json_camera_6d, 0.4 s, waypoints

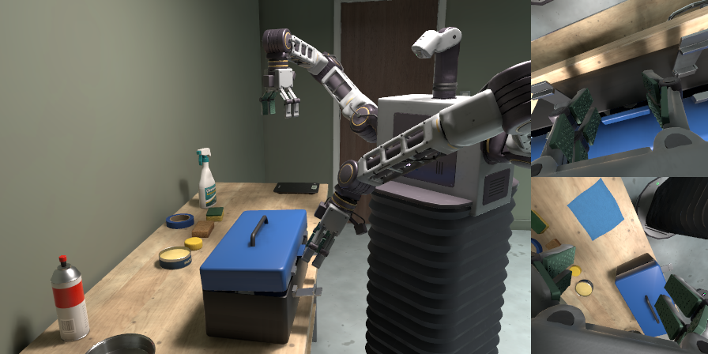R 45 -198 1389, 4 97 26, 57 19 -80, 112. L 127 197 1118, -42 85 33, -22 25 -94, 70. Camera 624, -3 -97 -26
{"right": {"position": [0.045, -0.198, 1.389], "rotation": [0.821, -0.176, 0.543, 0.570, 0.191, -0.799], "gripper": 0.112}, "left": {"position": [0.127, 0.197, 1.118], "rotation": [0.881, 0.468, -0.077, -0.217, 0.255, -0.942], "gripper": 0.070}}

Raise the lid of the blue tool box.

{"right": {"position": [0.046, -0.199, 1.389], "rotation": [0.821, -0.174, 0.544, 0.570, 0.192, -0.799], "gripper": 0.112}, "left": {"position": [0.065, 0.070, 1.098], "rotation": [0.907, 0.408, -0.101, -0.219, 0.255, -0.942], "gripper": 0.060}}
